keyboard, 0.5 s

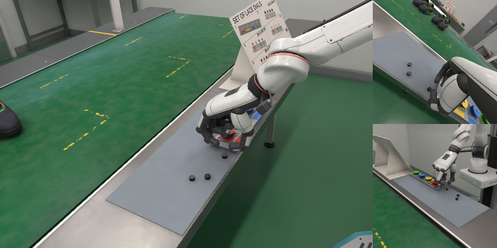R 70 526 678, 0 100 1, -88 0 47, 11, tips 25 43 154, 25 90 157, 9 62 105, -14 57 94, -30 55 84. Camera 551, -3 55 84, 100 6 0

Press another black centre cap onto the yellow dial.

> a1 f12 s4 q1
